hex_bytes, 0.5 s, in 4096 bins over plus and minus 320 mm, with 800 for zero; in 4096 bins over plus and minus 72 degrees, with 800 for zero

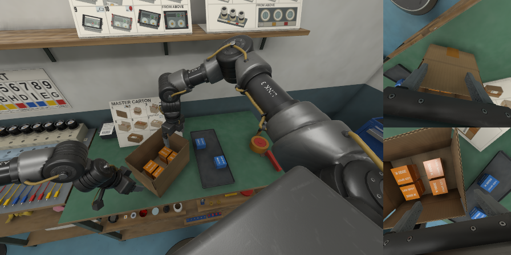R -83 537 462, -1 100 0, 55 0 84, 110. L -243 577 248, 19 94 29, -83 0 55, 80. Base. Head -29 45. Camera 755, 0 71 70, 100 0 0

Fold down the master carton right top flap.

8008008008008008000007FD7FF80080080080045F800800800800800
